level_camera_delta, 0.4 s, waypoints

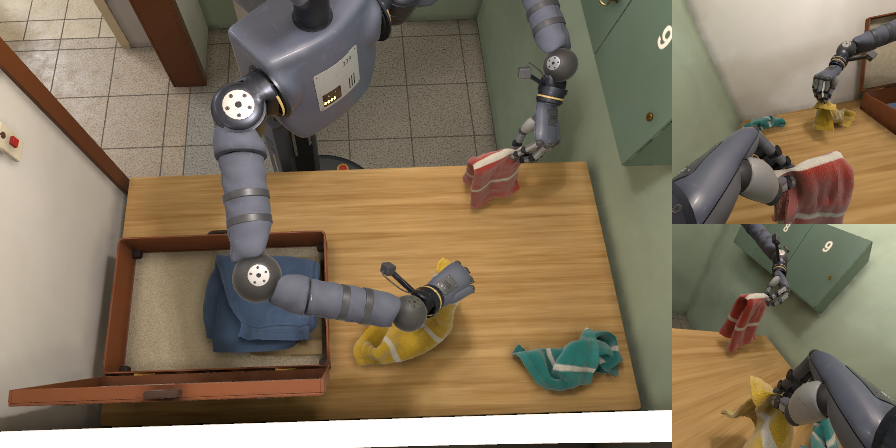R 250 1189 313, 28 93 22, 76 -36 54, 0, tips 19 37 124, 22 51 126, 5 48 126, -13 47 122, -28 49 109. L 416 1138 607, -43 87 -22, -23 14 96, 3, tips 14 -33 124, 22 -50 126, 2 -53 128, -13 -44 120, -28 -49 109. Base. Camera 1402, -2 94 35, 100 2 0

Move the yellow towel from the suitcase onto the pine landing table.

R532542526498500500500t503544474i496473485m500487492r500500500l500501500 L500499500500500500497t507453474i496527485m503517490r501502498l500499500 B500500500
